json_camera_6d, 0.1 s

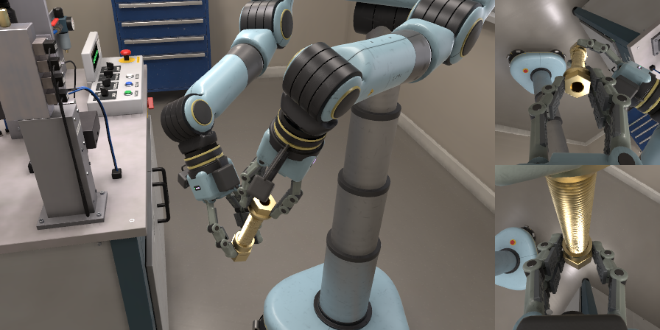R -11 135 739, 37 92 14, -71 38 -59, 36. L 24 55 645, -25 63 74, -83 -52 17, 32. Camera 1471, 0 -85 -53
{"right": {"position": [-0.011, 0.135, 0.739], "rotation": [0.596, -0.121, -0.793, -0.710, 0.382, -0.592], "gripper": 0.036}, "left": {"position": [0.024, 0.055, 0.645], "rotation": [-0.494, 0.572, -0.655, -0.834, -0.525, 0.170], "gripper": 0.032}}

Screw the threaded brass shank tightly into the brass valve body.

{"right": {"position": [-0.011, 0.134, 0.738], "rotation": [0.595, -0.127, -0.794, -0.710, 0.381, -0.593], "gripper": 0.000}, "left": {"position": [0.025, 0.054, 0.645], "rotation": [-0.498, 0.576, -0.648, -0.833, -0.526, 0.173], "gripper": 0.000}}
